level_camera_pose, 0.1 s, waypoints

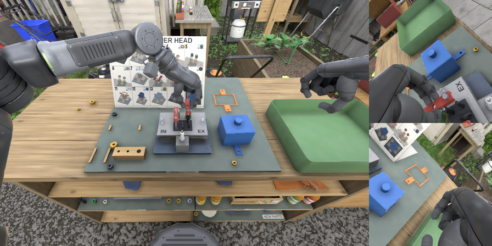R 325 248 296, 1 100 0, -26 0 97, 16, tips 18 25 106, 17 68 108, 6 43 74, -10 40 66, -22 39 59. L 10 328 389, 0 100 0, -100 0 -5, 11, tips 15 -34 124, 24 -60 125, 7 -59 126, -10 -42 56, -22 -42 51. Base. Head 0 45. Camera 493, 0 73 68, 100 0 0
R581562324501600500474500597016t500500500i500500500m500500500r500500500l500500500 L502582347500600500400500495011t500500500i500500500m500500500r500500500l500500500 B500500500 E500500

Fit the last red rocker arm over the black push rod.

R581562324500600499474501596015t500500501r500499499l500500498 L502582347500600500400500495000t502482494i499507498m499510496r500501501 E503500
